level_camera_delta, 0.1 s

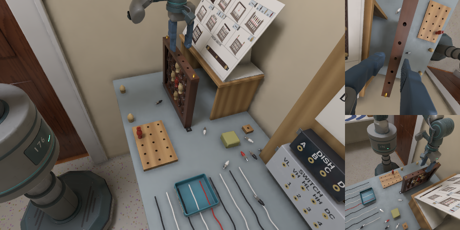R 22 377 687, 0 100 -1, -94 -1 -33, 43. Camera 690, 3 74 67, 100 -4 0

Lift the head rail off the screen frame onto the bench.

R501506500500500500500
